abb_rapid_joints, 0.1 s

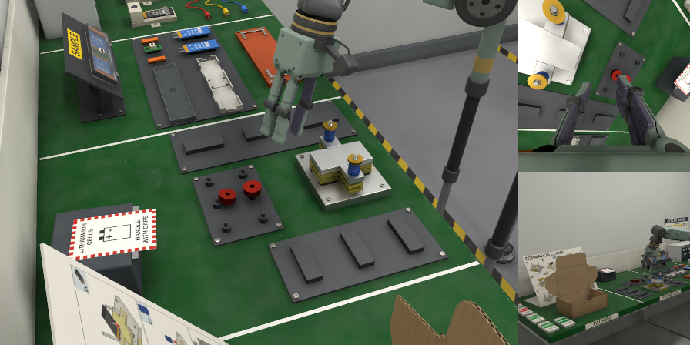R joints 24 101 -74 111 -89 90 -38, 659 286 114, 28 19 -94, 75 57 33, 42. Torso joints 574. Base. Camera 758 946 589, -6 -76 -65, -99 11 -3
MoveAbsJ [24.0,101.4,-73.6,111.3,-89.3,89.6,-38.0], vmax, fine, tool0;
g_MoveTo 42.3;
Set_torso [573.9];
Set_base [0.0,0.0,0.0];

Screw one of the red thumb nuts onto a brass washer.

MoveAbsJ [22.6,101.5,-74.7,108.0,-90.5,88.7,-59.4], vmax, fine, tool0;
Set_base [-0.2,-0.1,0.0];
